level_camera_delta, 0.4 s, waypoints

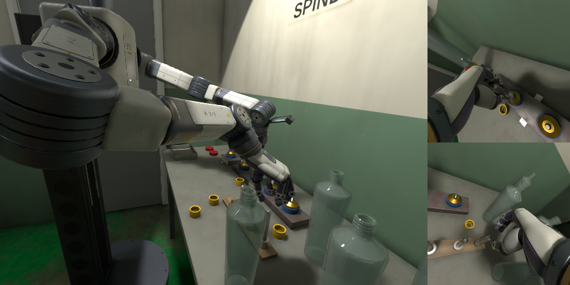R 157 281 432, 4 100 -1, 97 -4 -22, 25, tips 16 28 123, 23 68 125, 7 68 124, -10 41 65, -21 39 59. L 212 290 789, 2 100 -1, -14 0 -99, 5, tips 16 -35 124, 24 -59 125, 6 -50 123, -10 -43 56, -22 -42 51. Base. Camera 1166, 1 30 95, 100 -4 0

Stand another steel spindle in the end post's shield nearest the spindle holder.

R501572500500500500506t499496501i501502501m500502501r500500501l500500501 L500503501500500501495t503490497i498509497m500500500r500501500l501500501 B500500500
